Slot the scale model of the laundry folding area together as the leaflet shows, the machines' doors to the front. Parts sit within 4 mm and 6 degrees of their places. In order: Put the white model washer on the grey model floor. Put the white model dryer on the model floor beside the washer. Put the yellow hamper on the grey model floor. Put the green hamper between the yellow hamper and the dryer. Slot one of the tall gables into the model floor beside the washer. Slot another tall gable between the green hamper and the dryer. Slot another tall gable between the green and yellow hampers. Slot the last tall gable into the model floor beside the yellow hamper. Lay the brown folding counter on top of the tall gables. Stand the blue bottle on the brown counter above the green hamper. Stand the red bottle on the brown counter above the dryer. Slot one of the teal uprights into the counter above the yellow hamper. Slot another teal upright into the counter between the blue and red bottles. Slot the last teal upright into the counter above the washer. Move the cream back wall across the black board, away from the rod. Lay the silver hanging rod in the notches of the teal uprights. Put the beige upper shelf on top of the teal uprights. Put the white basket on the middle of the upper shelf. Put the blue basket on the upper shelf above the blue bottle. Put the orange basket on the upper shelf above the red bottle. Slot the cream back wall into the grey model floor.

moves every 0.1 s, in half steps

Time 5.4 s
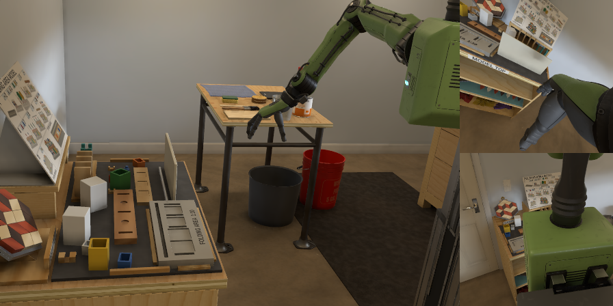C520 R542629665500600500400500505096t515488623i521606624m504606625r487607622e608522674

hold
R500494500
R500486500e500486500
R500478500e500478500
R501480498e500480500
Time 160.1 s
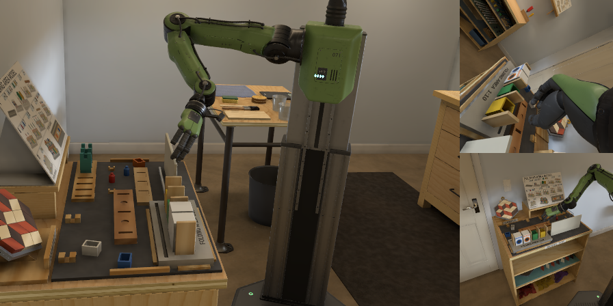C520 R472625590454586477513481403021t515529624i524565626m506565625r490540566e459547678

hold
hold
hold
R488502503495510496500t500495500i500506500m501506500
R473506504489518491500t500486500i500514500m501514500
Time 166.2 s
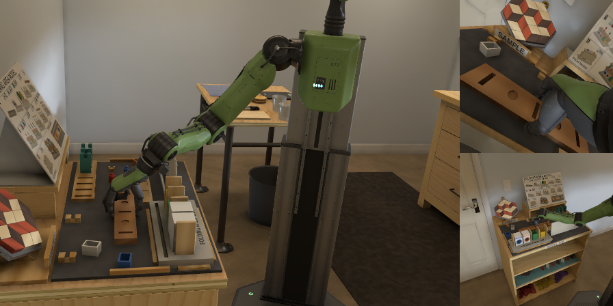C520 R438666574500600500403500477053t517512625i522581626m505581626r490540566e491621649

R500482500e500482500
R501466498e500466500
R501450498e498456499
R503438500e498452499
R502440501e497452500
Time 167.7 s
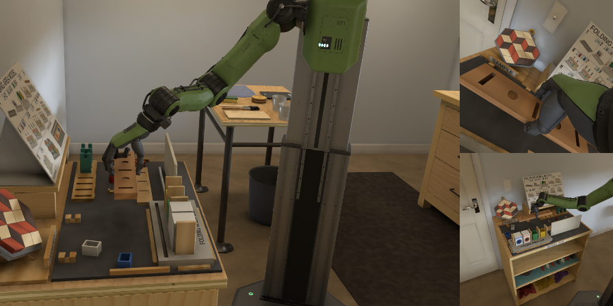C520 R438633574500600500403500477053t517512625i522581626m505581626r490540566e491588649

hold
hold
hold
hold
B499500507
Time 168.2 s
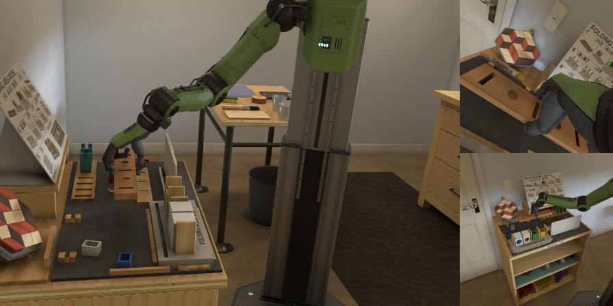C520 R438633574500600500403500477053t517512625i522581626m505581626r490540566e491588649

B496500521
R503498497 B493500540
B491500556
B489499566
R504496498 B488499571
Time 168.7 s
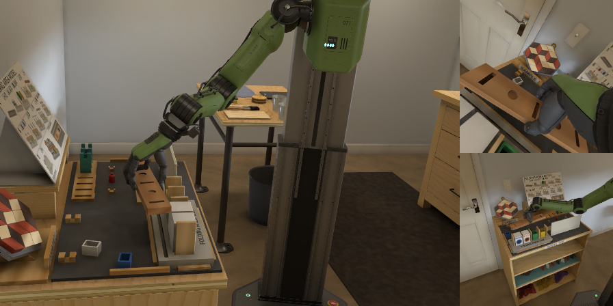C520 R456634557500600500407500463053t517512625i522581626m505581626r490540566e498588638

B488499569
B489499561
B491500548
R499498502 B494500532
B498500515
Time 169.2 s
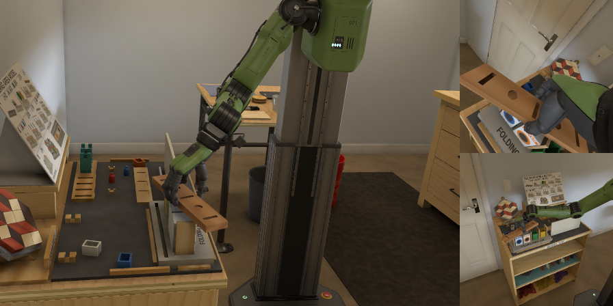C520 R485633538500600500416500445053t517512625i522581626m505581626r490540566e509588626

R496500502
hold
R500500500
hold
hold
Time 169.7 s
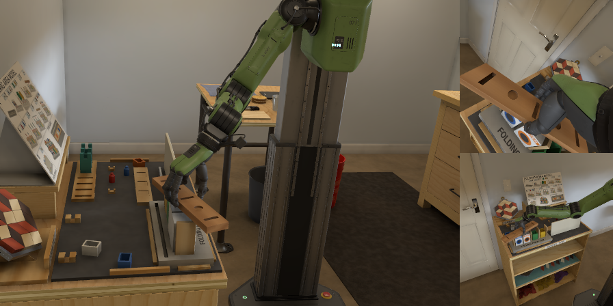C520 R484633538500600500416500445053t517512625i522581626m505581626r490540566e510588626

R493492518500510500500
R485488534500520500500
R478482549502526501500
R479480555500530503500
R481482559500532503500
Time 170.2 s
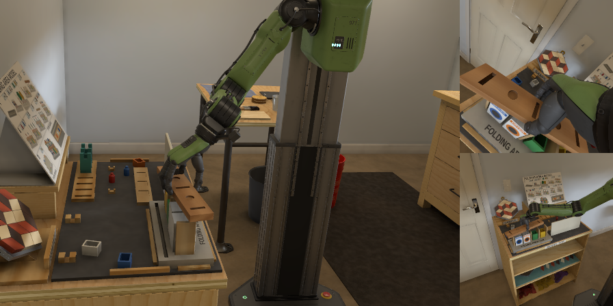C520 R480630548499600500407499463053t517512625i522581626m505581626r490540566e505588631

R483488556500530503500
R487500541500522503500
R493510525500514500500
R497510510
hold
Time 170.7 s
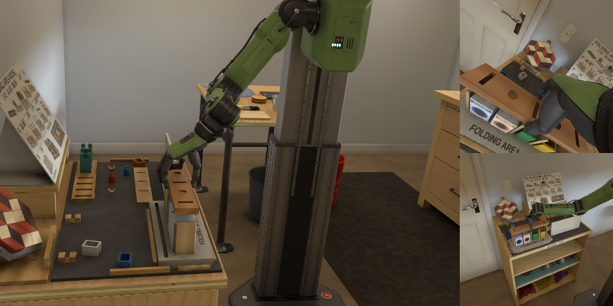C520 R478631556498600500403498477053t517512625i522581626m505581626r490540566e502589636

hold
hold
R502498501
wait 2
R503498500
hold
